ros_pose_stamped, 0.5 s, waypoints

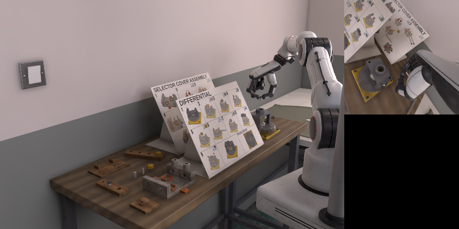R 657 -394 1005, -1 0 -100, 73 68 0, 0, tips 26 51 154, 26 81 156, 9 64 89, -14 61 79, -31 60 72. Base. Camera -458 970 1457, 77 -57 -29, -60 -80 -2
pose: {position: {x: 0.6573, y: -0.3938, z: 1.0048}, orientation: {x: -0.398, y: -0.918, z: 0.000, w: 0.003}}
gripper: {position: 0.0004}
thumb: {thumb_x: 0.0258, thumb_y: 0.0508, thumb_z: 0.1542}
index: {index_x: 0.0264, index_y: 0.0806, index_z: 0.1564}
middle: {middle_x: 0.0091, middle_y: 0.0644, middle_z: 0.0889}
ring: {ring_x: -0.0142, ring_y: 0.0609, ring_z: 0.0793}
little: {little_x: -0.0313, little_y: 0.0596, little_z: 0.0721}
base: {forward: 0.0000, left: 0.0000, turn_left: 0.000}

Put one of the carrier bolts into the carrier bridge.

pose: {position: {x: 0.6489, y: -0.3853, z: 0.9945}, orientation: {x: -0.397, y: -0.917, z: -0.021, w: -0.005}}
gripper: {position: 0.0006}
thumb: {thumb_x: 0.0266, thumb_y: 0.0549, thumb_z: 0.1528}
index: {index_x: 0.0269, index_y: 0.0770, index_z: 0.1546}
middle: {middle_x: 0.0091, middle_y: 0.0640, middle_z: 0.0893}
ring: {ring_x: -0.0146, ring_y: 0.0609, ring_z: 0.0793}
little: {little_x: -0.0306, little_y: 0.0593, little_z: 0.0726}
base: {forward: 0.0001, left: 0.0000, turn_left: 0.000}
